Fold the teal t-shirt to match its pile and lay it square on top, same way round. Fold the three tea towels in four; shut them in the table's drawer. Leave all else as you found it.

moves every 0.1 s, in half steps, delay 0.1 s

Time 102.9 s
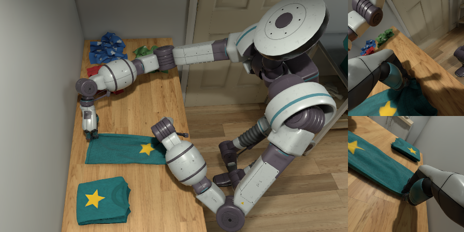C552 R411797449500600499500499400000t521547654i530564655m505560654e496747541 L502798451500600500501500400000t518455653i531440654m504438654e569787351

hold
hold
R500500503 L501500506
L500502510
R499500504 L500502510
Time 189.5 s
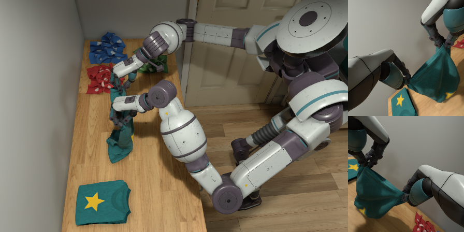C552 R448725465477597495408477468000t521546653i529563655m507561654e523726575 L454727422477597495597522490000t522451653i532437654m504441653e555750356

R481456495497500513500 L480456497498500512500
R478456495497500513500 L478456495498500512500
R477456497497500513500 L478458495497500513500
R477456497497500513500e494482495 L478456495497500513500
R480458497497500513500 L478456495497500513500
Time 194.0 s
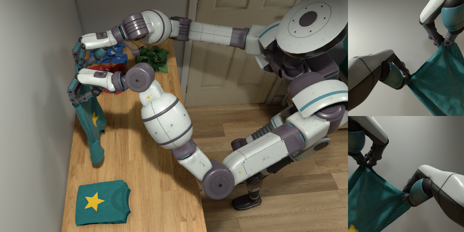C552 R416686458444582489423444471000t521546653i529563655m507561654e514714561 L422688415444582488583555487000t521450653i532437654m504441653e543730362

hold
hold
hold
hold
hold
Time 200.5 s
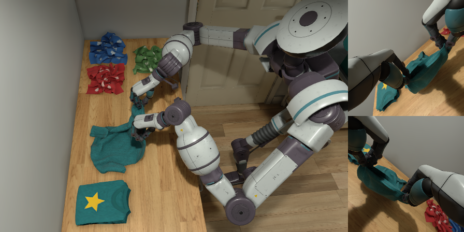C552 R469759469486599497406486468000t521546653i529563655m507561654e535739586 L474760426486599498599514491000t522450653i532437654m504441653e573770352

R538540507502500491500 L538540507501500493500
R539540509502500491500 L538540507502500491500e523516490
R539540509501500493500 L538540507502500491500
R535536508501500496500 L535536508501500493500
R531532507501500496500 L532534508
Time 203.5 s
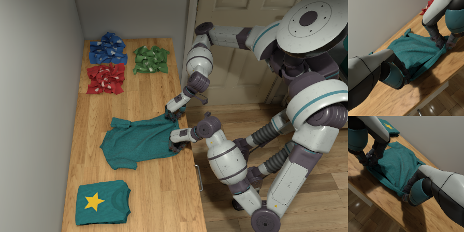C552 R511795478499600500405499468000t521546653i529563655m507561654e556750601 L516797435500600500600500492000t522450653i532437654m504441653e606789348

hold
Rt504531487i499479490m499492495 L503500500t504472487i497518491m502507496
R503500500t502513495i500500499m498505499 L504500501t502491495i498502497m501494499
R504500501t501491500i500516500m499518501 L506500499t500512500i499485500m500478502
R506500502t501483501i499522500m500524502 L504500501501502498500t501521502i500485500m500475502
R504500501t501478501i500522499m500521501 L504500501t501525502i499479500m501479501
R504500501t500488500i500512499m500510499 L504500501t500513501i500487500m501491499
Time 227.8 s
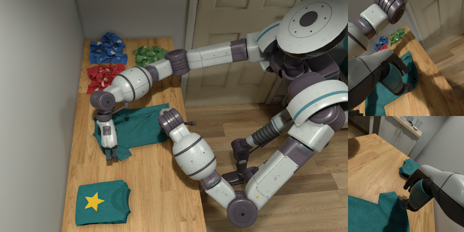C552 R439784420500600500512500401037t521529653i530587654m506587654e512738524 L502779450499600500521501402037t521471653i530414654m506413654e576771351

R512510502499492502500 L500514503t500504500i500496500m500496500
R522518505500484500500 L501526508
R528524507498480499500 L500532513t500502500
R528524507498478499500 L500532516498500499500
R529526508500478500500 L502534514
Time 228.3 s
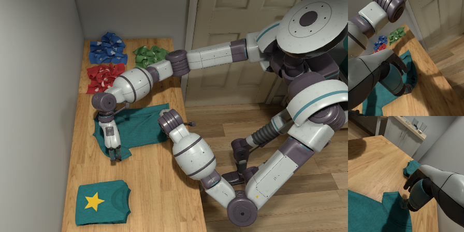C552 R443787421500600499521499402037t521529653i530587654m506587654e512740524 L502783451500600500521500402044t521474653i530410654m506410654e577773352

R526524506500480500500 L500534513
R519522502 L499530507
R507520501 L500528503
R500520500501498498500 L500528500
R500520500 L500528500
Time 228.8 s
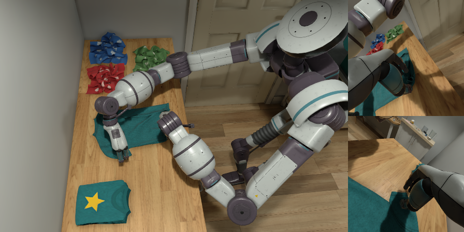C552 R448793422500600499533499406037t521529653i530587654m506587654e514744525 L502791454500600499521499402044t521474653i530410654m506409654e578776354

R500520500500500500500 L500528500
R499518502 L500526500
R499512502 L500516500
hold
hold
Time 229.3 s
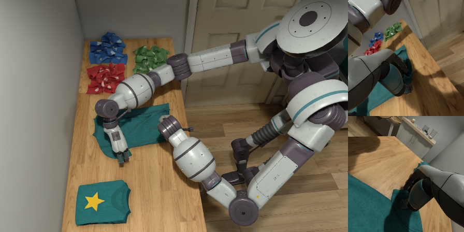C552 R448797422500600499534499406037t521529653i530587654m506587654e515746524 L502797454500600499521499402044t521474653i530410654m506409654e580778354

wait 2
R500502500
R500504500
R501506498
R500508500
R500508500
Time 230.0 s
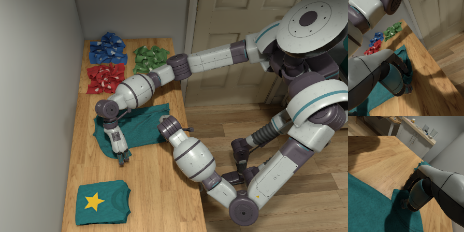C552 R448798422500600499534499406037t521529653i530587654m506587654e515746524 L502797454500600499521499402044t521474653i530410654m506409654e581778354

R500508500
hold
hold
hold
R500508503t500503500i500499500m500498500 Lt500497500i500501500m500502500
Rt500506500i500496500m500496500 L500502500t500494500i500504500m500504500
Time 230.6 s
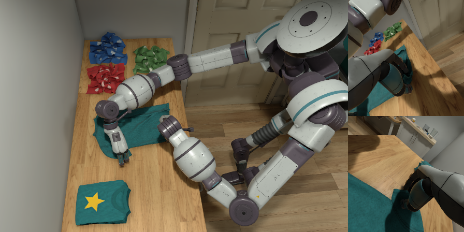C552 R448798422500600500534500406037t521529653i530587654m506587654e515746523 L502797454500600499521499402044t521474653i530410654m506409654e581778354

R499508504m500496500 Lm500504500
R499508504t500505500i500496500m500496500 Lt500495500i500504500m500504500
R499508504t501505499i500496500m500496500 Lt500496500i500504500m500504500
R500508503t500505500m500496500 L497502500t500496500m500504500
R500508503i500496500m500496500 Lt500496500i500504500m500504500
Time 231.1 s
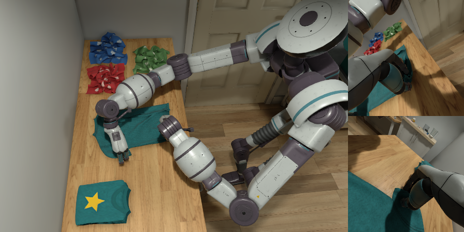C552 R448799423500600500533500406025t521535653i529581654m506580654e515746524 L502797454500600499521499402030t521467653i530416654m506416654e581778354

R500508503t501504500i500496500m500495500 L500502500t500496500i500504500m500504500
R500508503t501505500i500496500m500495500 Lt500496500i500504500m500504500
R500508503t501505500i500496500m500495500 L498502499t500496500i500504500m500505500
R500508503t501505500i500496500m500495500 L498502499t500496500i500504500m500505500
R500508503t501506499i500496500m500495500 Lt500496500i500504500m500505500
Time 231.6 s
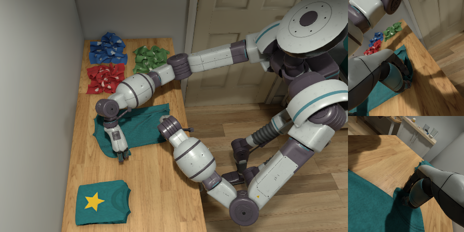C552 R448798424500600500533500406014t521539654i529575654m506573654e515746525 L502798454500600499521499402018t522461653i530422654m506422654e581778354

R500508503t501506499i500496500m500495500 L500502500t500496500i500504500m500505500
Rt501506500i500496500m500495500 Lt500496500i500504500m500505500
R499508502i500496500m500495500 Lt500495500i500504500m500505500
R499508502t501500500i500495500m500495500 L498502499t500495500i500504500m500505500
Ri500495500m500494499 Lt500495500i500504500m500505500
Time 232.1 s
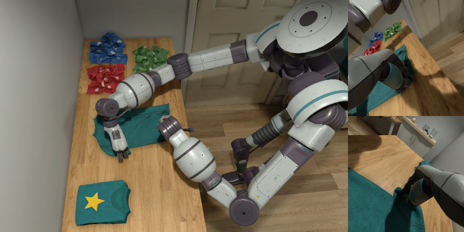C552 R448798425500600500534500406003t521544654i529569655m506567655e515746525 L502798454500600499521499402005t522454653i530428654m506430655e581778354

Ri500494500m500494499 Lt499495500i500504500m500505500
Ri500494500 Lt499495500i500505500m500505500
Rt500502500i500497499m500498499 Lt500495500i500505500m500506500
R500508503t502516496i500490496m501494497 Lt500494500i500506500
R500506503t503529490i499483492m501489494 L500500500t500496499i500507499
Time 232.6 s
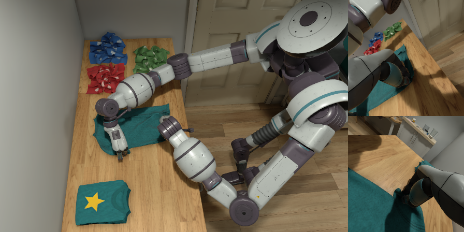C552 R448798425500600500534500406001t521542654i530563655m506564656e515746525 L502798454500600499521499402000t521450654i530432655m506436655e581778354

R500502500t505538484i499478489m501485493 L504496498t500493498i500505499m500503499
R500496497t505538484i499478489 L508492496t502479492i499514494m501507496
R500490497i500477489 L509488495t504466486i499521491m501511494
R501486496m504488493 L509488495t505460482i499526488m501513493
R501486496 L509488495
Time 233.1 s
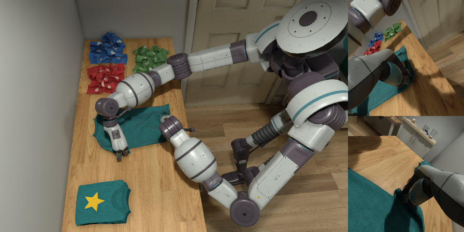C552 R448797425500600500534500406000t521546653i530564655m503561655e515746526 L504796453500600500520500402000t522447654i534436655m505440654e581778353

R501488496t505536484 L511490496t506467484i495523489
R501490496 L511494496
R499494494501498498500 L511496496
L512498494
R499498494500500500500 L512498494
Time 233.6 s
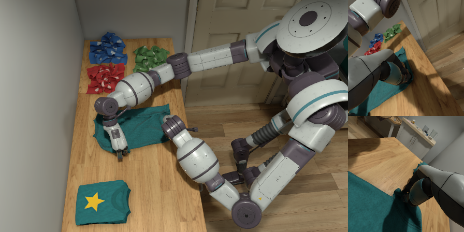C552 R448795424501600500534500406000t521546653i530564655m506562655e514745525 L507794452500600499521499402000t518441652i530435655m504442653e583778351

R498498496 L512500494
R498496496 L509498495
hold
L501500498
hold
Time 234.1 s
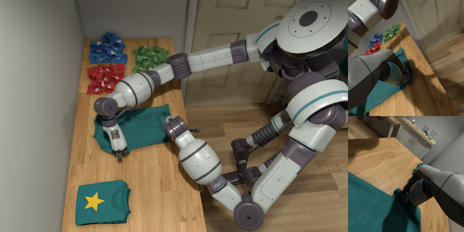C552 R448794423500600500534500406000t521546653i530564655m506562655e514744524 L509794451500600500521500402000t518441652i530435655m504442653e585778350

hold
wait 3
R499488507 L500494503
R497476513500502500500 L499488507
R496468517 L498486509
R496470517500504500500 L500486510503500500500
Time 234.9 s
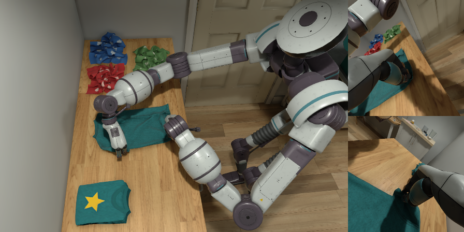C552 R447791424500600500533500406000t521546653i530564655m506562655e514744525 L509792452500600500520500402000t518441652i530435655m504442653e584778350

R496470517 L498488509
R496470517 L498486509
R496470517500502500500e495482519 L498486509
R496470517501504498500 L500486510
R495470519 L500486510
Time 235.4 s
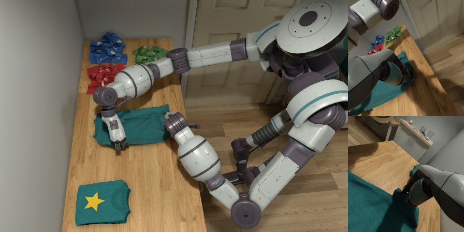C552 R446783429500600500531500405000t521546653i530564655m506562655e513741530 L508789454500600501521501402000t518441652i530435655m504442653e582777351

R495472519500504500500 L498488512
R491478527 L496490515
R492488535500504500500 L497496520
R490494541500504500500 L495498522
R490494541500506500500 L494498523
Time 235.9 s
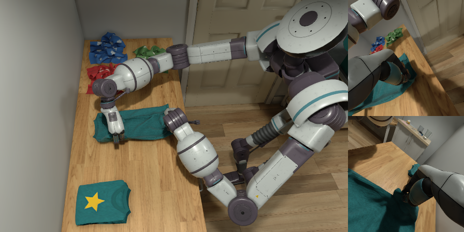C552 R445778436500600500528500404000t521546653i530564655m506562655e513738535 L508787458500600501521501402000t518441652i530435655m504442653e579776354

R491492539500506500500 L494498523
R493492541 L497500523
R490492541500504500500 L497498523
R490492541500506500500 L497496523
R490494541501506498500e505490532 L494498523
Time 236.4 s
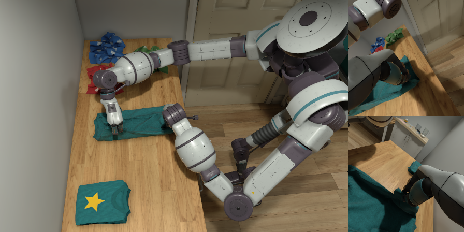C552 R442776446500600500523500403000t521546653i530564655m506562656e514738543 L507786464500600501520501402000t518441652i530435655m504442653e575777358

R491496539501504498500 L495500522
R491504537500504500500 L495504519
R493516531500504500500 L496508517
R495524529500504500500 L496512517
R493524531 L496514517
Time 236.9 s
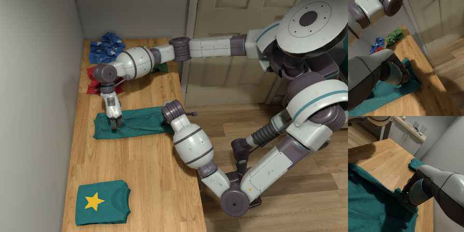C552 R440777455500600500520500402000t521546653i530564655m506563656e516738550 L505787468500600501520501402000t518441652i530435655m504442653e573777362

R493524531500504500500 L497514516
R495524529 L497512516
R495524529502504501500 L496512517
R495524529 L496512517
R493524531500504500500 L497512516
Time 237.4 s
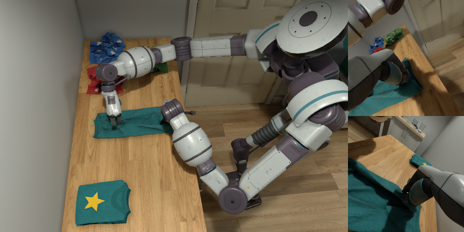C552 R439783463500600500516500401000t521546653i530564655m506563656e518740554 L505790473500600501520501402000t518441652i530435655m504442653e572778365

R495522529 L496512515
R495522529500504500500 L497514516
R493522528500504500500 L496512517
R493524531500504500500 L496512517
R495522529500504500500 L496512515
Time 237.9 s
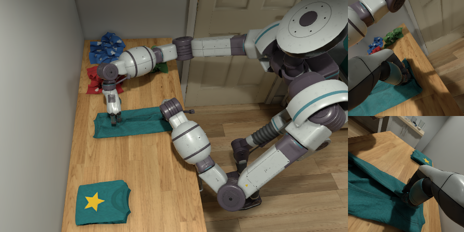C552 R437789470500600500514500401000t521546653i530564655m506563656e521743558 L504793477500600501520501402000t518441652i530435655m504442653e571780369

R495516519 L498508509
R498506506e501494506
hold
hold
hold
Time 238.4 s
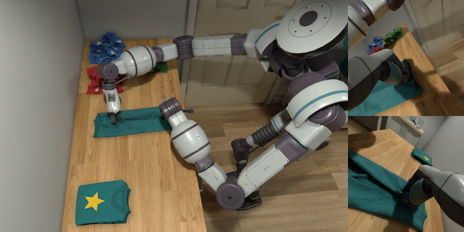C552 R436792473500600500512500401000t521546653i530564655m506563656e522743560 L503795479500600501520501402000t518441652i530435655m504442653e571780370

hold
R501500496 L500502500
R502502488 L500502497
R503504484 L501504496
R503504484 L501504496
R503504487 L503504497499498502500
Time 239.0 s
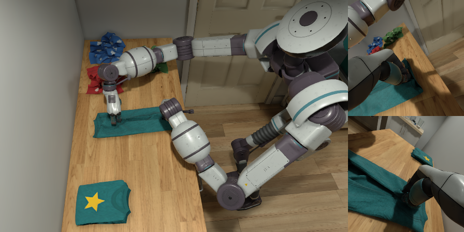C552 R437792471500600500512500401000t521546653i530564655m506563656e521743559 L503795479500600501520501402000t518441652i530435655m504442653e571780370

R503502487 L500502497
R502502491 L501502498
hold
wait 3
R500500503t504532486i499479490m501489493 L499500502t507474487i498520491m503506496
R499500504t502513494i500499498m500503497 Lt505496496i499504496m502494499
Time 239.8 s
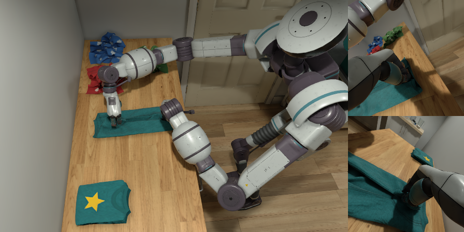C552 R437793469500600500512500401000t521546653i530564655m506563656e521744558 L504796478499600500521500402000t518441652i530435655m504442653e572781369

R499500504t501492499i500515499m500517499 L499500504t504516501i499483501m500478502
R499500504t500483501i501520500m500523501 L499500504t502529502i497477501m500472504
R499500504t500479502i500521499m501519500 L499500504498502499500t502534504i498480500m499478503
R499500504t500488501i500511500m500510500 L499500504i498490498m501490499
R499502504t500497500i500503500m500502499 Lt500507500i499498499
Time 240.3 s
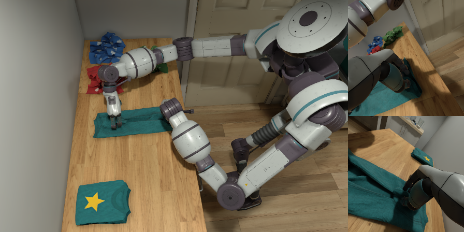C552 R437793470500600500512500401031t521533653i530584655m506585655e521744558 L503796479500600500521500402028t522464653i531415656m505416656e571780370

R499502504 L499500504
R499500504m500499500 L499498504t499498500
Ri500499500 L498498506i500501500
R499500504
R499500504 L499500504
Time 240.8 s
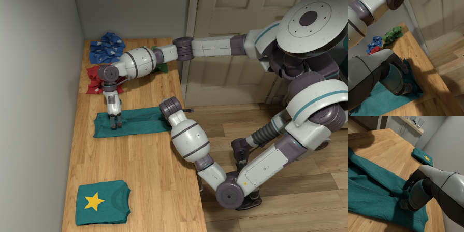C552 R437793471500600500512500401037t521530653i530587655m506587654e521744559 L503795480500600499520499402037t522471653i530413655m506413654e570780371

R499500504 L499500504
R499500504 L499500504
hold
hold
hold
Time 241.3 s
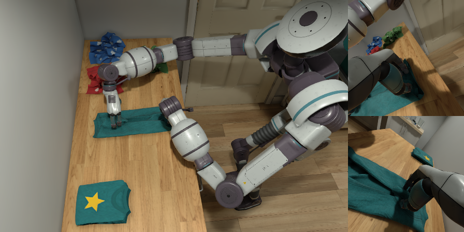C552 R436793472500600500512500401036t521530653i530586655m506586654e522744559 L503795481500600499520499402036t521470653i530414654m506413654e570780372

R500484500 L499484502
R500470500 L497470503501500498500
R499458502 L499460504
R499462504 L500462503
R497462503 L500462503
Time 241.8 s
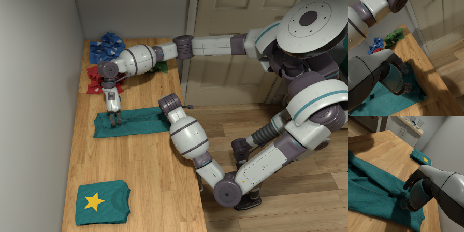C552 R436787473500600500512500401036t521530653i530586655m506586654e521742560 L503790481501600500520500402036t521470653i530414654m506413654e568778373

R497464503500502500500 L497462500500498500500
R497472510500510500500 L482468481500490500500
R494480521500518500500e507488529 L467474458500482500500
R490486525500524500500 L459480446500476500500
R488484524500524500500 L459480446500476500500
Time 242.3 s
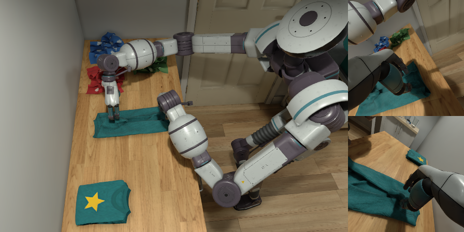C552 R435780476500600500504500400036t521530653i530586655m506586654e521739563 L498782476501600500529500404036t521470653i530414654m506413654e565775371

R490486525500524500500 L459480446500476500500
R490486525500524500500 L458480443500476500500
R491486527499524502500 L457480445499474502500
R491486524499524502500 L459480446499476502500
R491488524500524500500 L459478446499476502500
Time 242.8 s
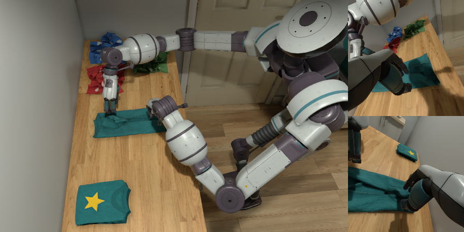C552 R433776482500600500482500402036t521530653i530586655m506586654e524738571 L487776463501600500549500413036t521470653i530414654m506413654e566772365

R490486525500524500500 L459480446500476500500
R490486525500524500500 L459480446500474500500
R490488525500526500500 L457482448500474500500
R492494517500526500500 L448490466499474502500
R492500509500526500500 L436500484499474502500
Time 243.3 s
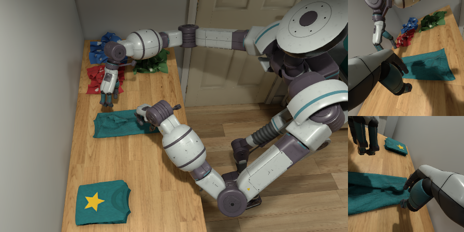C552 R430773488500600500461500408036t521530653i530586655m506586654e527736577 L477771449501600501567500426036t521470653i530414654m506413654e566769360

R491504505500526500500e507494516 L430506498499474502500
R489506504500526500500 L430506498500474500500
R489504504500526503500 L430506498500474503500
R492504504500528503500 L430506498500472503500
R493504505500528500500 L430506498499472502500
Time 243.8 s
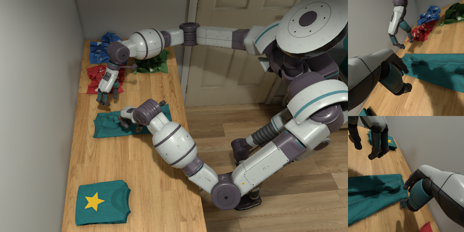C552 R428774489500600500440500420036t521530653i530586655m506586654e529736580 L459773447501600501582500443036t521470653i530414654m506413654e560766365

R493504505500526500500 L430506498499472502500
R491504505500526500500 L429506499499474502500
R489504504502526501500 L430508498500474503500
R490504502502526501500 L430506498500474503500
R493504502500526500500 L434506499500474503500
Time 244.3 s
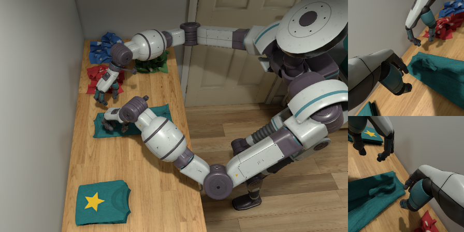C552 R426774491500600500424500435036t521530653i530586655m506586654e530736582 L443774446501600501593499462036t521470653i530414654m506413654e553762375

L459504500499484502500
R497502503500506500500 L483502502
R500500500
hold
hold
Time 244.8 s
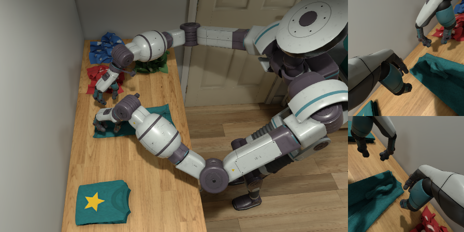C552 R425775491500600500417500444036t521530653i530586655m506586654e530737581 L434775446501600501596500473036t521470653i530414654m506413654e549760380

hold
R486514492t500497500i500503500m500503500 L482516509500498500500t500503500i500497500m500497500
R474526484500498500500 L463528517
R468534476 L453538524500498500500e481486533
R466534478500498503500 L450536521499498502500
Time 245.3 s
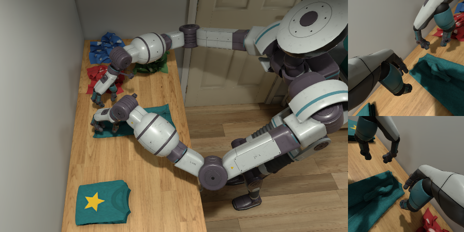C552 R422778489501600500418501443041t521527653i530589655m506589654e529738579 L430778448501600501597500474041t521472653i530411655m506411654e548759383

R468532476500498503500 L454536519
R469532478e482506465 L455534520
R469530478499498502500 L455534520500498503500
R471532479 L457536519
R482532488500498500500 L472534513499498502500
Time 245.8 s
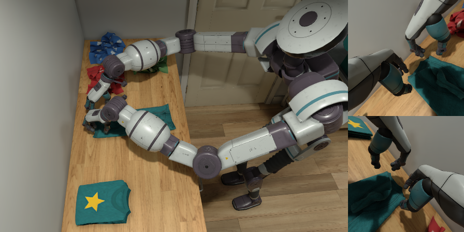C552 R414786483500600500418500442042t521527653i530589655m506589654e524740569 L419786453500600500597500475042t521473653i530411655m506410654e543755393

R494528495 L488530506
R500526500 L500528500
R501526498 L503528500
R500528500 L500528500
R500526500 L500528500
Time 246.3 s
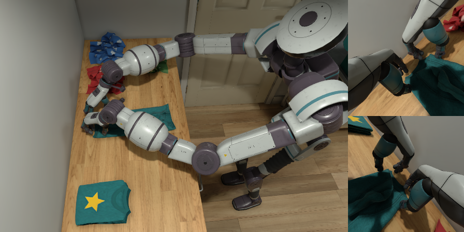C552 R412794482500600500419500441042t521527653i530589655m506589654e524743565 L415795454500600500597500476042t521473653i530411655m506410654e542755397

R499518502 L500520500
hold
hold
hold
hold
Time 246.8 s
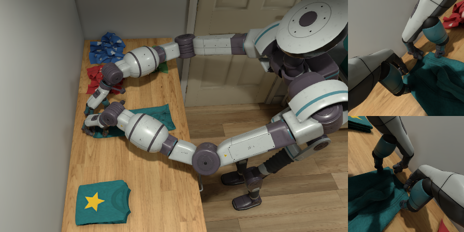C552 R412797482500600500419500441042t521527653i530589655m506589654e524744565 L415798454500600500597500476042t521473653i530411655m506410654e543757398

R500502500
R500504500 L500504500
R500506500 L500506500
R500508500 L500508500
R500508500 L500508500
R500508500 L500508500
